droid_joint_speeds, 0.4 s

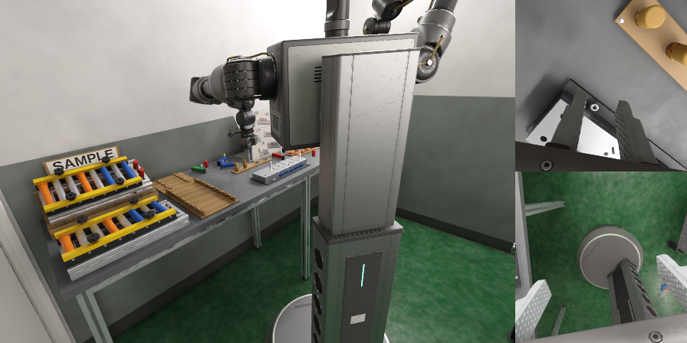R joints 170 33 -147 144 -44 37 -138, 317 -284 423, 0 0 -100, -62 -78 0, 110. L joints 84 24 -105 83 -73 -3 31, 556 207 93, 0 0 -100, 88 -47 0, 31. Torso joints 808. Base. Camera -682 345 525, 92 -13 -38, -17 -98 -7

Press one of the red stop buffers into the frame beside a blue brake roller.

[0.00, -0.01, 0.01, 0.00, 0.00, 0.01, 0.01, 0.00, 0.01, -0.73, -0.17, -1.05, 0.06, 0.35, 0.42, 0.72, -0.001, 0.000, 0.000, 0.000]
